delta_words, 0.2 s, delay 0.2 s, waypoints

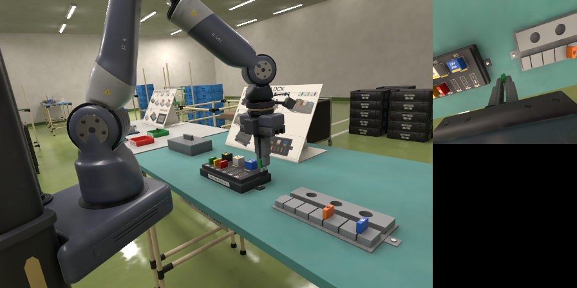R 102 217 624, 1 100 -1, 59 -1 -81, 7. Base. Camera 1173, -2 25 97, 100 9 0

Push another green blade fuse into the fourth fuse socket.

R left 57 down 1 away 82 tipaway 0 close 7 B500500500
